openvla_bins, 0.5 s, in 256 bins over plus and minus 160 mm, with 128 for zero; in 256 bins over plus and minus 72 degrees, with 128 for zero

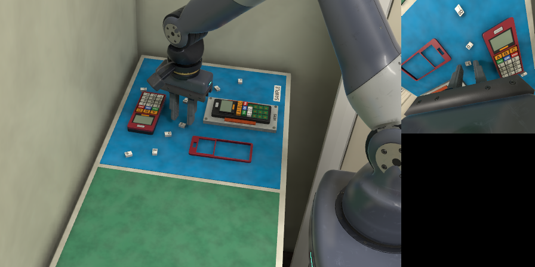R -39 -38 1160, -5 74 67, -92 -30 27, 27. Base. Camera 772, 5 -75 -66

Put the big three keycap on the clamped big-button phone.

128 136 136 128 129 128 24 128 128 128
